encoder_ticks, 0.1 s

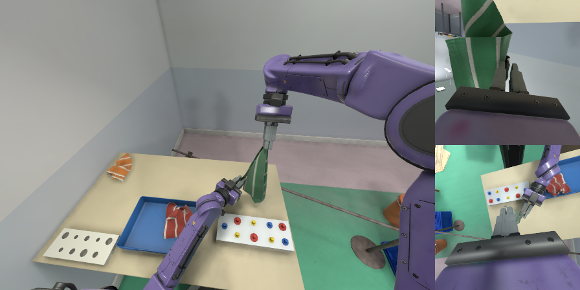R joints 146 -1 16 72 49 -129 67, 473 -137 1215, -49 4 -87, 9 100 0, 2. L joints -6 -2 146 114 -161 -43 -2, 493 -82 972, 74 -62 -27, 64 77 0, 14. Torso joints 816. Base. Head 3 44. Camera 132 4 1536, 72 4 -70, 5 -100 0
3707,2035,2229,2864,2601,578,2813,2,1982,2024,3711,3344,216,1560,2029,14,816,0,0,2048,2083,2549

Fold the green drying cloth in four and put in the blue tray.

3707,2036,2228,2864,2601,578,2814,0,1986,2024,3712,3339,217,1563,2028,14,816,0,0,2048,2083,2549
